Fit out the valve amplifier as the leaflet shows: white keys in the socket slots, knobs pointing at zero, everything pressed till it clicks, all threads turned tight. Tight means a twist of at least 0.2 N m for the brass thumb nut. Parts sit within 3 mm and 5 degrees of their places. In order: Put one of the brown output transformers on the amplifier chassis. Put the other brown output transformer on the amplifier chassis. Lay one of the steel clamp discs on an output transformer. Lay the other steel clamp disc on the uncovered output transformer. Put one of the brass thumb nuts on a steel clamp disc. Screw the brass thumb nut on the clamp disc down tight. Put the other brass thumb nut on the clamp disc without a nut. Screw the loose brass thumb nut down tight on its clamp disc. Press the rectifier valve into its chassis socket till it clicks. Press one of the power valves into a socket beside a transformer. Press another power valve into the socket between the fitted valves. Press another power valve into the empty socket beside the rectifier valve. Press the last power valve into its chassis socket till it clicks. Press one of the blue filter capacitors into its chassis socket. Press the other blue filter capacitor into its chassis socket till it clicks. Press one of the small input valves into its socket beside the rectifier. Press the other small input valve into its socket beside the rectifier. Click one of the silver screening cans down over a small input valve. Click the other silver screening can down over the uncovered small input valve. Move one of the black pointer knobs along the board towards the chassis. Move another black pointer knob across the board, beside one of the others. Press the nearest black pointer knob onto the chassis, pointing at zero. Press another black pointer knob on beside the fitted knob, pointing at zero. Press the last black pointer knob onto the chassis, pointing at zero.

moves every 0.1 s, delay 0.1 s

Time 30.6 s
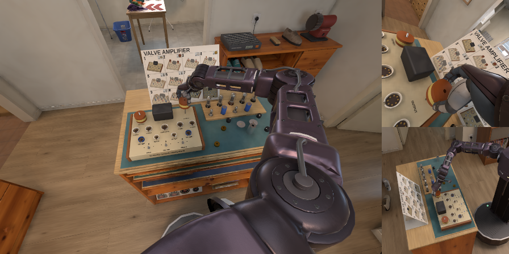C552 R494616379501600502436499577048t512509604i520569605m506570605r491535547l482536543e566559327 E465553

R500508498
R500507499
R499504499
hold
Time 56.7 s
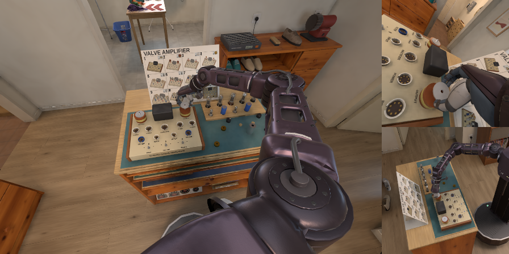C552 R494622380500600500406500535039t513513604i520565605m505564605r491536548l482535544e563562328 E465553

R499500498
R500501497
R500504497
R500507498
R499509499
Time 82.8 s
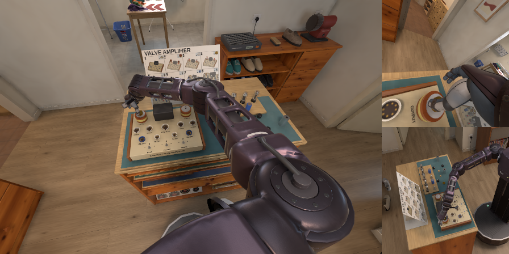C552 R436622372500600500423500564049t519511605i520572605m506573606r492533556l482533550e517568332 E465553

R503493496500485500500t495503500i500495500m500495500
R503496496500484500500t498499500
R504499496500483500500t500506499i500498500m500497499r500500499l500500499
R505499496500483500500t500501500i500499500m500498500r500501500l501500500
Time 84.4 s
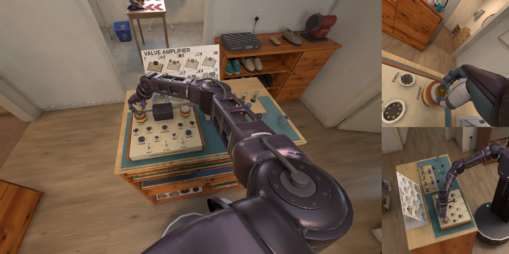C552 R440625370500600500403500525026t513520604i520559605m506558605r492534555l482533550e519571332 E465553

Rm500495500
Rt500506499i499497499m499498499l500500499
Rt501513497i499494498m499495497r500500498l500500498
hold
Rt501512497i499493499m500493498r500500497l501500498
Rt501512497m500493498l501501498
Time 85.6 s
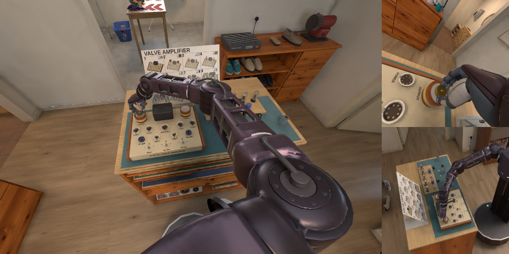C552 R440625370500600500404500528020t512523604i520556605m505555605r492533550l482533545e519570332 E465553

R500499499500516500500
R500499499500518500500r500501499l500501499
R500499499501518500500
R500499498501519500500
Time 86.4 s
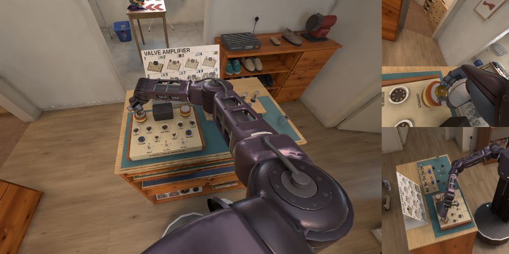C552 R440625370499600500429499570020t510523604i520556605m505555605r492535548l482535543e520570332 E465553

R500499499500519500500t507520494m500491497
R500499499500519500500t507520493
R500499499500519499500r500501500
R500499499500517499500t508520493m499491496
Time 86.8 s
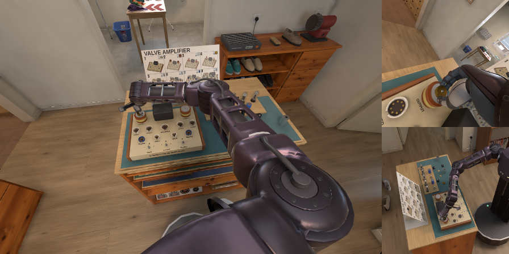C552 R440625370499600500449500586019t510523604i520555605m506555605r491536547l482535543e516570332 E465553

R500499499500513500500
R500499500500508500500
hold
hold
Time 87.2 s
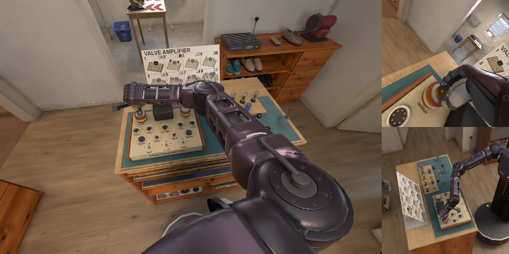C552 R440625370500600500463500593019t509523604i520555605m505554605r491536547l482535543e514571331 E465553

Rt507513496i499494498m500494498
Rt502503500i500499500m500499500
Rt500499500i500502500m500502500
Rt500497500i500504500m500504500
R500499498t501495500i500506500m500506500r500500501l500500501
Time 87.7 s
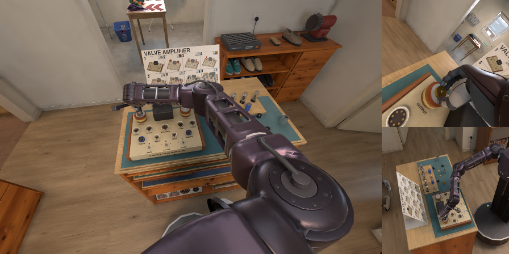C552 R440625370500600500464500593023t509521604i521556605m505555605r491536547l482535543e514570331 E465553

Rt502495500i499505500m500505500r500498503l500499503
Rt503497500r500497504
Rt502499500m500502500r500499504l501498504
R499499498500497500500r500500503l500500503
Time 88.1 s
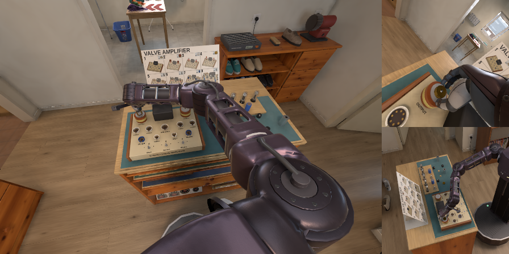C552 R440625370500600500464500593033t512516604i520562605m505561605r492534550l481534545e514570331 E465553

R499499498500487500500t501501500r500500502
R500499499500477500500r500500502l500500501
R501500499500471500500l500500501e516496504
R500500499500470501500r500500502
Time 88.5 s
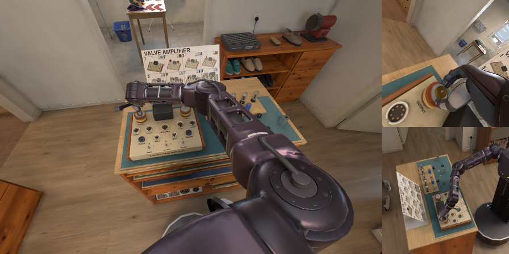C552 R440625370500600500444500583032t513517604i520562605m505562605r492534553l481534548e518570332 E465553

R500499499500471500500l501500501
R500499499500472500500
R500499499500473500500r500500501
R500499498500477501500t500508500i500492500m500492500l500499501
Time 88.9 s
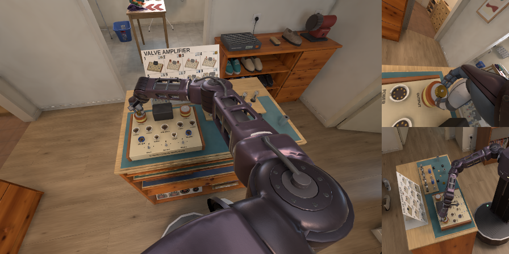C552 R440625370500600500416500554032t513517604i520562605m505562605r492534555l482534549e520569333 E465553

R499499498501486501500t500503500i500499500m500498500
Rt500500501i500499500m500499500
R500499499500499500500t500499500i501500500m500495500
R500499499i500501500m500495500
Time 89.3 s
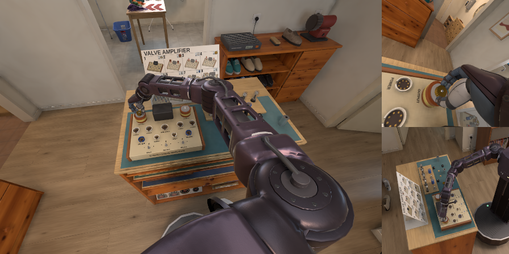C552 R439624370499600500408499539027t513520605i520559605m505559605r492534556l482533550e520570332 E465553

Rm500495500
Rt500505499i499498500m500498499
Rt501512498i499494499m500495498r500500498l500500498
Rl501500498
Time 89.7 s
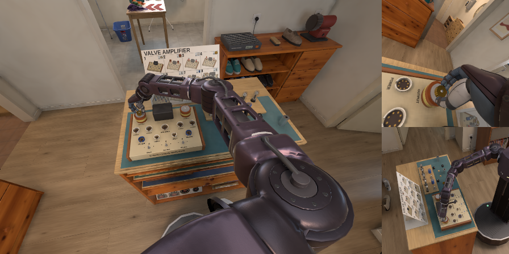C552 R440624370499600500408499539023t513521604i520558605m505555606r492534555l482533550e520570332 E465553

Rt501510498m500495498r500500497
Rt501512497i500494499m500493497l501501498
Rt501514495i499493498m500492496r500500498
Rt501515495r500500498l500500498
Rt501516495i499492498m500491497r500500498l500500498
R500499498500503500500r500500498
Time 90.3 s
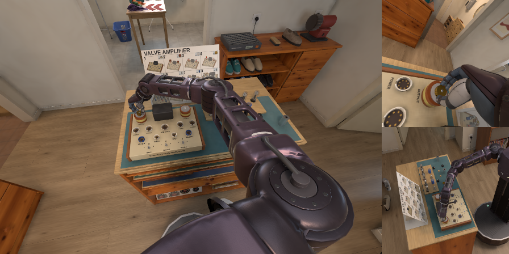C552 R440625370499600500408499539020t513523604i519556605m505554605r492534551l482533546e520570332 E465553

R500499498500508500500r500500498l500501498
R500499498500513500500e501494502
R499499498500516500500r500501498l500501498
R500499498500517499500
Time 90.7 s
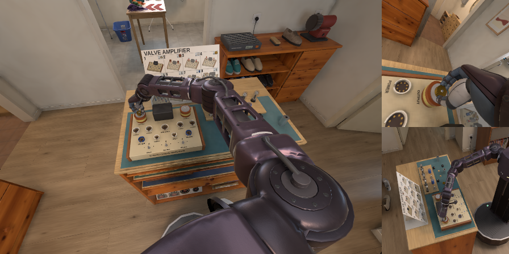C552 R440624370499600500414500551020t511523604i520556605m506555605r492534549l482534544e521568333 E465553

R500499499500518499500
R500499499501519500500t506518495i498492498m499489496r500501499
R500499499501519500500t507520494i498491498m499488495
R500499498500518500500t508523492i498490497m499487494
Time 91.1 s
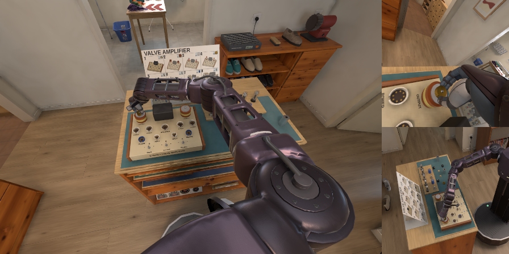C552 R440624370500600500430500571019t509523604i520555605m506555606r492535548l482535543e519568333 E465553

R499499498500518500500t509523492r499501499
R499499498500519500500
R499499497500518500500t510522492i498489497m499489495
R499499497500516500500
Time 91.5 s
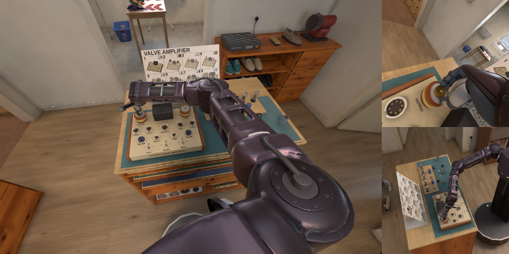C552 R440625370500600500450500587017t507525604i520555605m506553605r491536547l482535543e516569332 E465553

R499499497500513500500t513522492
R498499497500508500500
hold
Rt513521492i498488496m499493497
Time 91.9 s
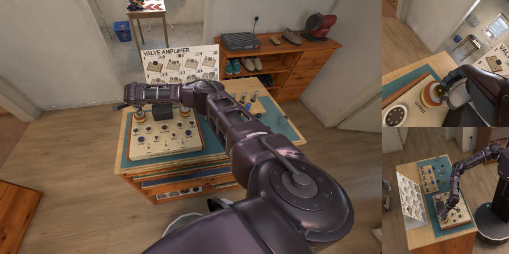C552 R440625370500600500464499593014t508526603i520555605m505550604r491536547l482535543e514570331 E465553

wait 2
Rt510514496i499492498m500497499
Rt502503500i500498500m501500500
Rt500498500i500502500m500502500
Rt500497500i500504500m500504500
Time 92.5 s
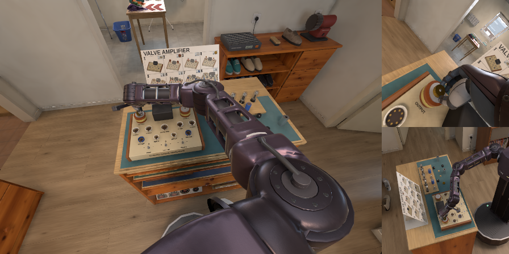C552 R440624370500600501464499593017t507524604i520556606m505550604r491536547l482535543e514570331 E465553

Rt502494500i500507500m500508500r500500501l500500501
Rt505492500i500507500m501512501r500499504l500500502
Rt506492501i500503500m501512501r500499503l500499503
Rt504496501m501506501r500499505l501498505
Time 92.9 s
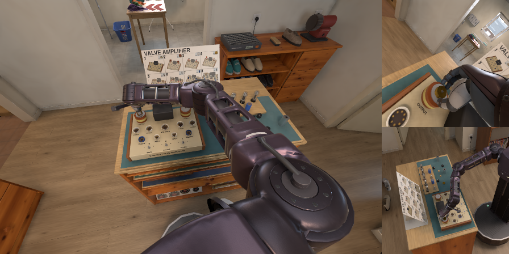C552 R440624370500600500464500593034t511516604i520563606m505562605r491535550l482534545e514570331 E465553

Rt501499501m500501501r500500503l500499503
Rt500501500r500501503l500500503
Rr500500502
hold
Rl501500501
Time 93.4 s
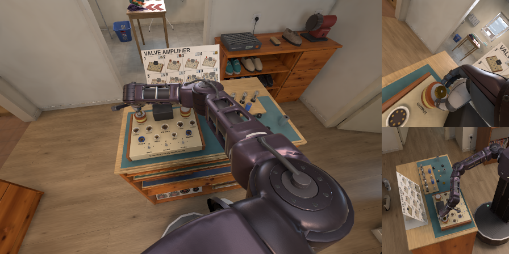C552 R440624370500600500464500593035t512516604i520563606m505563606r491535554l481533549e514570331 E465553

Rr500499501
R500489498
R502475498500501500500t500498500i500502500m500502500
R517472498500503500500t500497500i500503500m500503500e518483508
R537480497500505500500
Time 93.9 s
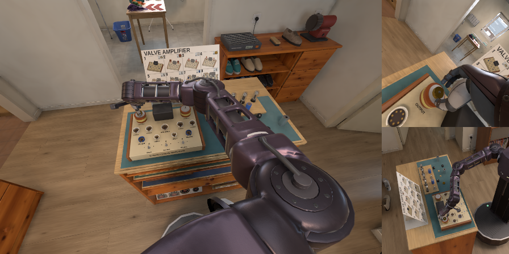C552 R441619370500600500465500594036t512515604i520564606m505564606r491534555l482533550e517566333 E465553

R551492496500506500500e547488508
R557500495500507500500e552490504
R558504494499507500500e552493500
R557506494499507499500e551497496
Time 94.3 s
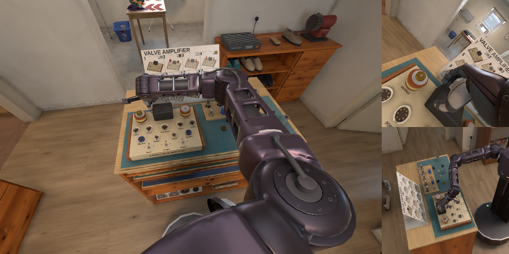C552 R461616368499600501473499596040t512513604i520565606m505566606r491534555l482533550e537562334 E465553

R558506495499508499500e549497493
R558506495500508499500
R558505495500507500500
R557505494499507500500
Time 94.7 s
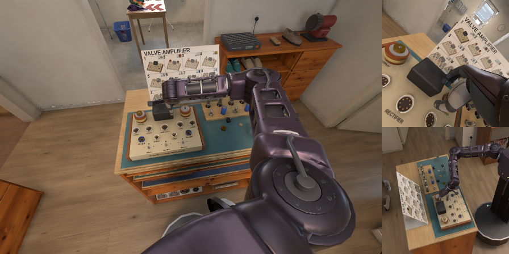C552 R484618367500600501483499599040t512513604i520565606m505566606r491534555l482533550e557561330 E465553

R557505495499507500500
R557505495500508499500
R557505495500508499500
R557505495500507499500
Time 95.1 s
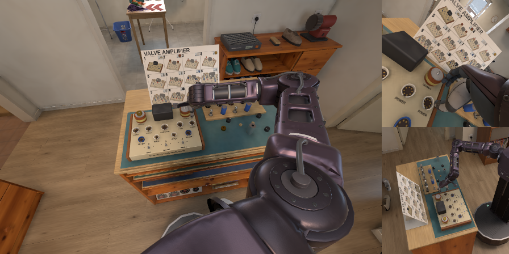C552 R508621365500600500494499600040t512513604i520565606m505566606r491534555l482533550e575559321 E465553

R556505495500507500500
R556505495500507500500
R553510496500507500500
R551518496499507500500
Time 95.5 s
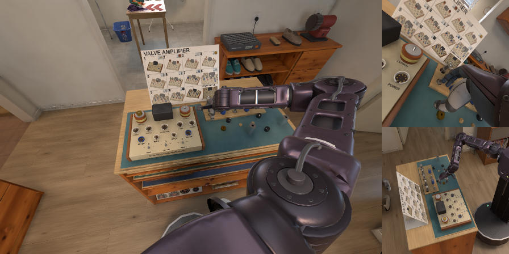C552 R531623363500600501504499600040t512513604i520565606m505566606r491534555l482533550e589554310 E465553

R536525497
R519528499500502499500
R506522499
R500510500
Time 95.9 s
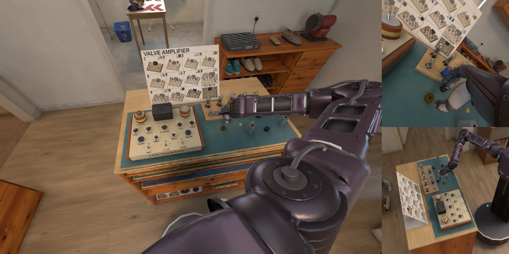C552 R544633362500600500509500600040t512513604i520565606m505566606r491534555l482533550e591554307 E465553

R499502499
hold
hold
hold
